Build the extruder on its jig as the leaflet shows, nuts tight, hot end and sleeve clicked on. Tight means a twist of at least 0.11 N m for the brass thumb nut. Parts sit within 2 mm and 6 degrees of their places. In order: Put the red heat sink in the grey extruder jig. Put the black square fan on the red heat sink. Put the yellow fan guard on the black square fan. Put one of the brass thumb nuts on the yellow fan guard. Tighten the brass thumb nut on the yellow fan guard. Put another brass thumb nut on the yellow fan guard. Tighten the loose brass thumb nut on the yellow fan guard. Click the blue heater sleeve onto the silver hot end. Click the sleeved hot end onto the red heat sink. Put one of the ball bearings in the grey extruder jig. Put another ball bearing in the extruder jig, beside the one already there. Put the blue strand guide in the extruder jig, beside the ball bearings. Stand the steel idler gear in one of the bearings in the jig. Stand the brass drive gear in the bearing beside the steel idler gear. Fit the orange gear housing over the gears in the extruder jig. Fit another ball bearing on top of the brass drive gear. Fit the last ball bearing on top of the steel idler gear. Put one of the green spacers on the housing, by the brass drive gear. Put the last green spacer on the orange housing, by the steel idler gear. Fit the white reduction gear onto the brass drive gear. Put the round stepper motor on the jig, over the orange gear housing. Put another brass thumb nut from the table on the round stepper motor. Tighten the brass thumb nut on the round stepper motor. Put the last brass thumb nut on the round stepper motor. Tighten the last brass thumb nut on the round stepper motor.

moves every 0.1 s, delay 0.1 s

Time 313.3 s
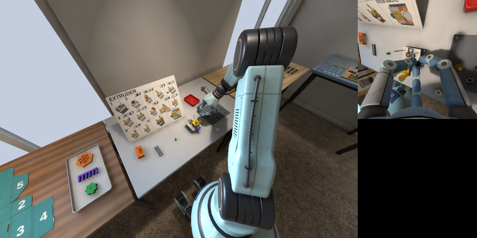C552 R535644378449585485580553530009t500490644i513505645m487504645e548536324 E464551

R486489498499445504500
R485493498499445503500
R485497497498445503500
R484498497498445502500
R483499496497445502500
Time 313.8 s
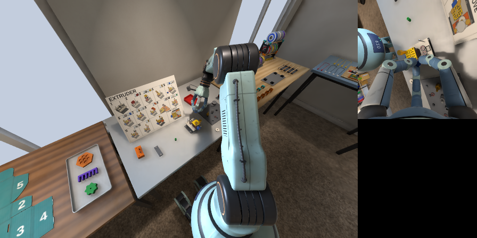C552 R529639375483582445513557581009t500490644i513505645m487504645e536547333 E464551

R482503495497446502500
R484519495497456501500
R487533496498467500500
R493537498499483500500
R497531499
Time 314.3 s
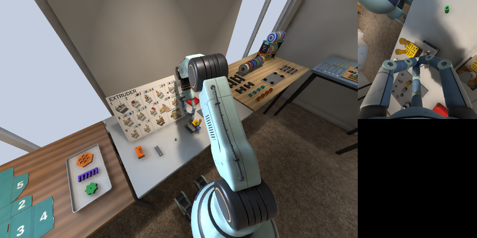C552 R522648373527579445450560562009t500490644i513505645m487504645e522555334 E464551

R500519499
hold
R500500500
hold
hold
